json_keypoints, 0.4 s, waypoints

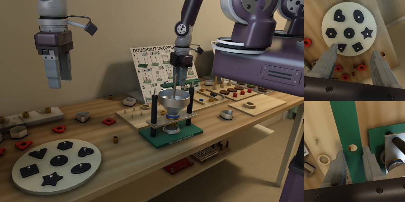R 407 -53 172, 1 0 -100, -97 23 -1, 32. L 403 476 290, 0 0 -100, -65 76 0, 60. Base. Camera -170 740 480, 63 -68 -38, -72 -69 3
{"right": {"points": [406.1, -53.1, 292.4, 431.9, -59.1, 172.6, 381.8, -47.1, 172.3]}, "left": {"points": [403.9, 476.1, 409.7, 377.6, 506.9, 289.8, 429.2, 445.8, 289.5]}, "base": [0.0, 0.0, 0.000]}

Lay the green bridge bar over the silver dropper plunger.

{"right": {"points": [361.6, 34.5, 409.7, 381.5, 29.5, 289.8, 342.7, 40.0, 289.7]}, "left": {"points": [403.7, 475.9, 409.8, 377.6, 506.7, 290.0, 429.1, 445.6, 289.7]}}
